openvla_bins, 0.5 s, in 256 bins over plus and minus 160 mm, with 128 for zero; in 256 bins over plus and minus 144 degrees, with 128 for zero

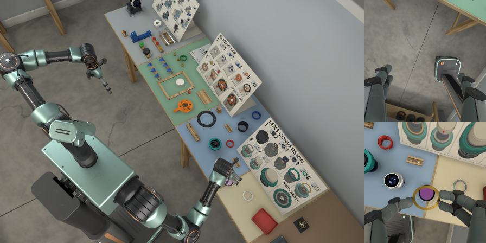R 244 273 1481, 27 29 92, 72 57 -39, 44, tips 0 -30 130, 12 32 131, -12 31 131. L -439 -202 1524, -2 47 88, 76 58 -29, 126, tips 0 75 145, 12 -74 147, -12 -74 147. Base. Camera 1535, 1 -47 -88

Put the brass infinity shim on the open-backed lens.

99 40 178 129 124 128 59 128 128 128 128 128 128 128 128 128 128 128 129 128 128 128 255 128 128 128 128 128 128 128 128 128 128 128 128
